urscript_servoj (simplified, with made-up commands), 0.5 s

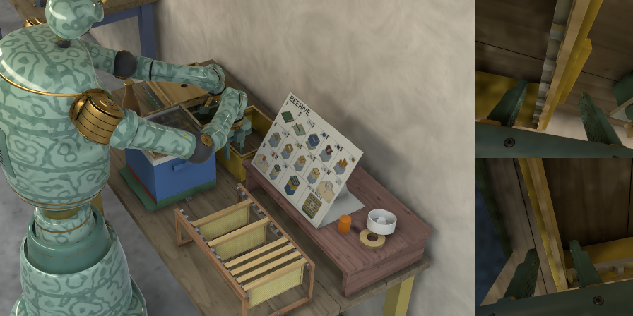R joints 64 11 -63 62 84 -107 -17, 567 -97 84, -1 0 -100, 100 7 -1, 39. L joints 63 3 -56 49 48 -80 -112, 671 84 89, 42 3 -91, -7 100 0, 65. Torso joints 272. Base. Camera -416 -1767 1664, 40 66 -64, 86 -51 0
right: servoj([1.1158, 0.1920, -1.0996, 1.0801, 1.4702, -1.8605, -0.2991])
right: rq_move(164)
left: servoj([1.1022, 0.0508, -0.9822, 0.8626, 0.8445, -1.3880, -1.9582])
left: rq_move(104)
set_torso([0.272])
set_base([0.000, 0.000, 0.0000])

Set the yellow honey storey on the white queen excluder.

right: servoj([1.1016, 0.1778, -1.1039, 1.0401, 1.4339, -1.8114, -0.3381])
left: servoj([1.0976, 0.0338, -0.9954, 0.8042, 0.8226, -1.3247, -1.9844])
